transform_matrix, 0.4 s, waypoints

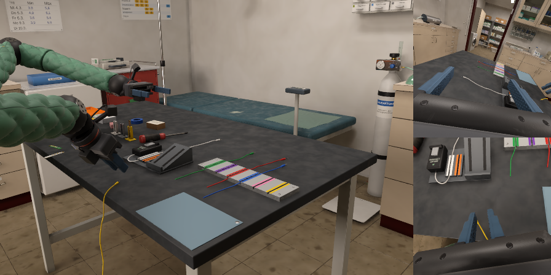R 598 155 60, 28 55 -79, 90 -43 2, 23. L 575 623 172, 89 -44 -7, -44 -90 5, 110. Camera 959 -648 391, -15 94 -29, 99 15 -3
right matrix: 0.328 0.903 0.278 0.598 0.716 -0.429 0.550 0.155 0.616 0.019 -0.787 0.060; gripper: 0.023
left matrix: 0.086 -0.439 0.894 0.575 0.016 -0.897 -0.441 0.623 0.996 0.052 -0.071 0.172; gripper: 0.110

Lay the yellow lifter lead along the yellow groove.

right matrix: 0.195 0.970 0.148 0.570 0.771 -0.245 0.588 0.133 0.606 -0.001 -0.796 0.061
left matrix: 0.085 -0.439 0.895 0.574 0.014 -0.897 -0.441 0.622 0.996 0.051 -0.070 0.172
